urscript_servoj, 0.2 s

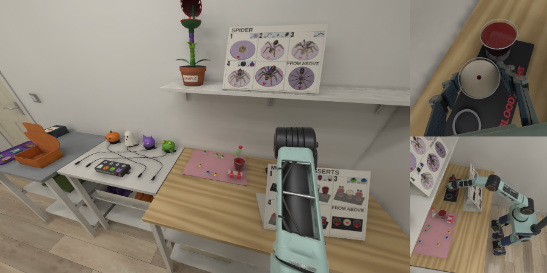R joints 11 56 -14 74 -42 26 -101, 696 -359 87, 32 -58 -75, -87 -49 0, 74. Torso joints 357. Base. Head 5 31. Camera 10 143 696, 85 7 -52, 9 -100 0
servoj([0.1864, 0.9741, -0.2410, 1.2931, -0.7288, 0.4518, -1.7604])
rq_move(119)
set_torso([0.357])
set_base([0.000, 0.000, 0.0000])
set_head([0.0858, 0.5425])

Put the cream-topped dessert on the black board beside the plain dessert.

rq_move(98)
set_base([0.000, 0.000, 0.0004])
set_head([0.0854, 0.5407])
